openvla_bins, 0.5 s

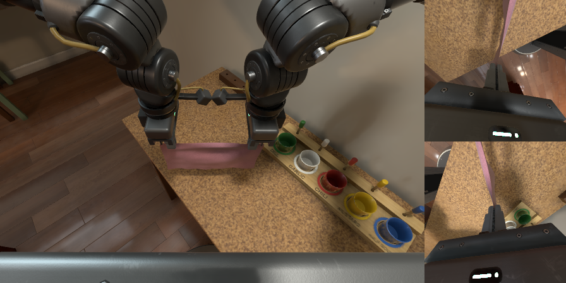R 96 5 492, 0 56 83, 1 -83 56, 2. L -99 3 494, 0 56 83, -2 83 -56, 2. Base. Head 0 56. Camera 1441, 0 -56 -83

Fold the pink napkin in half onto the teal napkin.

128 129 128 128 128 127 11 128 129 127 128 127 127 12 128 128 128 128 128
